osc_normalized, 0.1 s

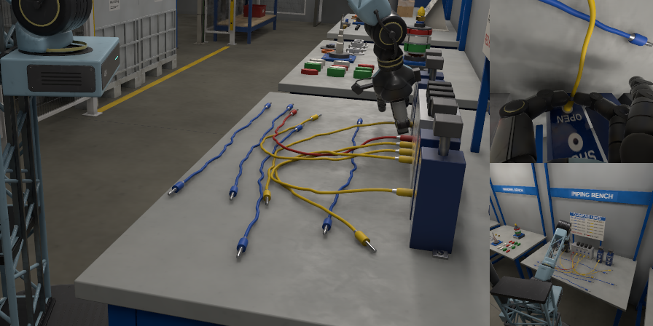R 900 64 874, 32 23 -92, 9 96 27, 7, tips 0 -17 157, 30 108 169, 0 13 159, -30 106 170. Base. Camera 368 -1425 1293, 9 94 -33, 100 -8 4

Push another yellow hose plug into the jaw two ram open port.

[-0.029, -0.014, 0.043, -0.007, 0.007, -0.008, 0.67, 0.000, -0.011, -0.001, 0.000, 0.000, 0.000, 0.000, 0.014, -0.002, 0.000, 0.022, -0.011, 0.000, 0.000, 0.000]
